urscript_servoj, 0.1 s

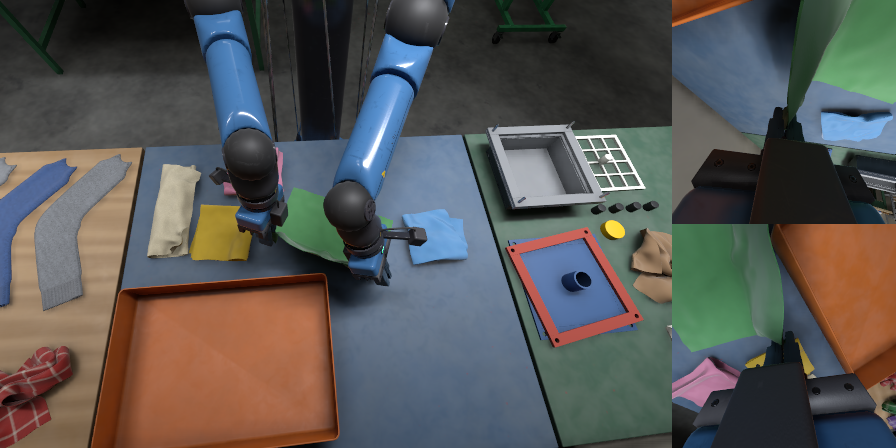R joints -17 9 83 -5 -80 -55, 522 -100 109, 22 -2 -98, 93 -31 21, 6. L joints -20 24 57 -29 -74 -80, 601 139 103, 28 39 -88, -94 31 -16, 6. Torso joints 841. Base. Camera 738 10 704, -39 5 -92, 0 100 6
servoj([-0.2951, 0.1527, 1.4558, -0.0798, -1.4027, -0.9542]) # right
rq_move(238) # right
servoj([-0.3424, 0.4155, 0.9907, -0.4986, -1.2970, -1.3996]) # left
rq_move(238) # left
set_torso([0.841])
set_base([0.000, 0.000, 0.0000])

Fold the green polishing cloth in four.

servoj([-0.2954, 0.1523, 1.4565, -0.0801, -1.4035, -0.9537]) # right
rq_move(237) # left
set_base([0.000, 0.000, -0.0001])
